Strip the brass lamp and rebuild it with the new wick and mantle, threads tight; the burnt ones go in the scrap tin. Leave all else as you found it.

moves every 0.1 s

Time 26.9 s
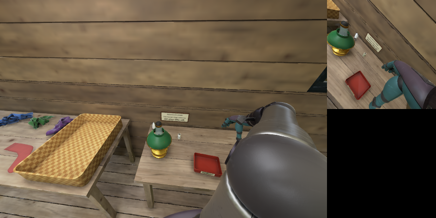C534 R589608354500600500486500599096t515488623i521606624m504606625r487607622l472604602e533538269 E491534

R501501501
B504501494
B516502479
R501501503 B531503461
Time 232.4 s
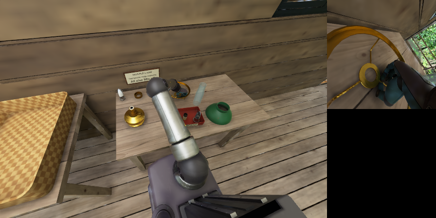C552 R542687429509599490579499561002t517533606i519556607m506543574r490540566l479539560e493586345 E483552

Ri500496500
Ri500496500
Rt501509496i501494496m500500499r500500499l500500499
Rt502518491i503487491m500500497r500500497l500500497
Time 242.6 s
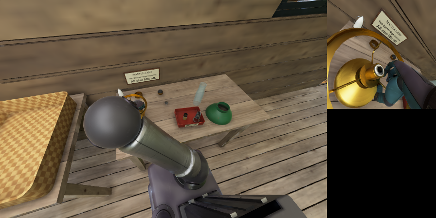C552 R457660367513599500511498599015t518526607i517568608m507544571r490539562l478540556e478549280 E483552

R501472499m500499503r500501503
R501463499r500500502l500500502
R501457500
R501454500r500500501l501500501
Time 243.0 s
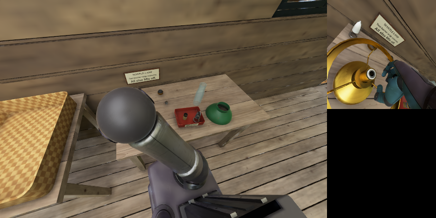C552 R457649367514599499511500599014t518526606i517568608m507543574r490540566l478540558e485544280 E483552

R501454501
R500454504500499501500l500499501
R498458515500498501500
R495464529500496502500
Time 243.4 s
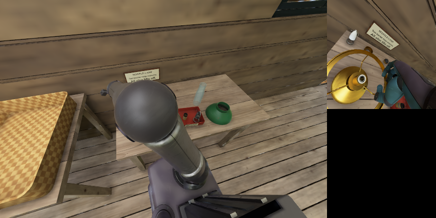C552 R456634369514599499510500599014t518526606i517568608m507543574r490540566l478539559e494539278 E483552

R491477548499493502500
R488490564499490503500
R486504573499489504500
R486515576500488505500
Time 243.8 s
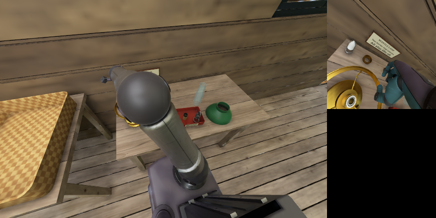C552 R452629388511599498501501600014t518526606i517568608m507543574r490540566l478539559e490543290 E483552

R486525574500488505500
R487532571500488505500
R487540567500488505500
R489547563501488505500
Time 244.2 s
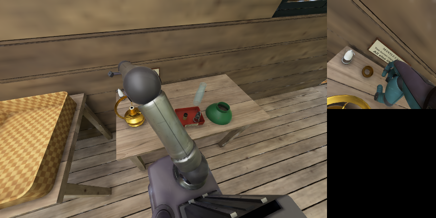C552 R447638412507600499487502599014t518526606i517568608m507543574r490540566l478539559e486554311 E483552

R490555557501488505500
R492561549501488505500
R494564536501490505500
R496563524501492504500
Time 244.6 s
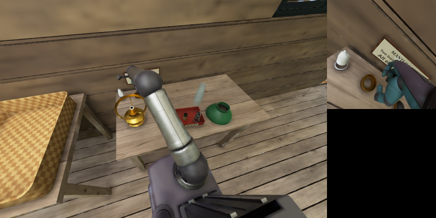C552 R444657429502600499473501596014t518526606i517568608m507543574r490540566l478539559e487569330 E483552

R498553512
R499540505
R500523500
R501510499
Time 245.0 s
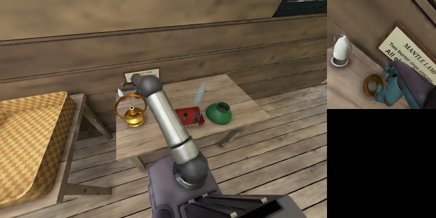C552 R443673433500600500469500595014t518526606i517568608m507543574r490540566l478539559e487578337 E483552

hold
hold
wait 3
Rt500500501i500501502m500500501
Rt500494509i499508511m499501512
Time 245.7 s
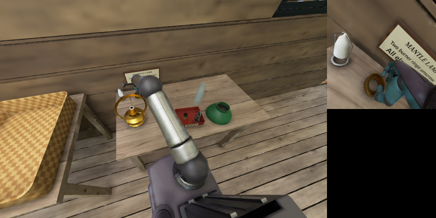C552 R443673433500600500469500595015t518526607i517569610m507543575r490540566l478539559e487578337 E483552

Rt500481517i501523517m498515535
Rt500471515i504530512m499537545
Rt500471507i505524504m501557535
Rt498481500i505511500m502545515
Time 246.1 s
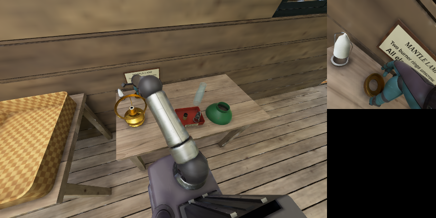C552 R443673433500600500469500595088t518493625i521603625m506590626r490540566l478539559e487578337 E483552

Rt497491498i503505499m501526501
hold
Rm500504499
hold
hold
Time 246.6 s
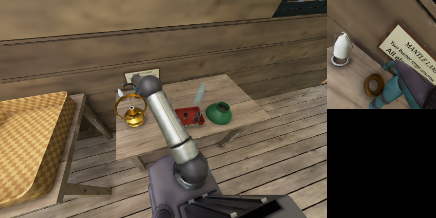C552 R443673433500600500469500595096t515488623i523605624m506606625r490540566l478539559e487578337 E483552

R502504499t500505501i500495501m500495500
R502510499
R502515499t500505502i500497501m500499501
R502517499t500501501m500498500
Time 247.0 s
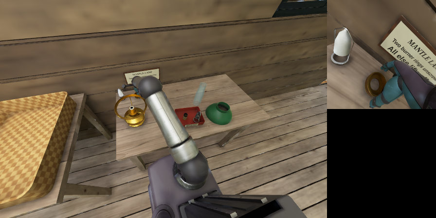C552 R443677433500600500469500595094t515493624i523601626m506603626r490540566l478539559e487580338 E483552

R502514500
R501511500
hold
R501503499
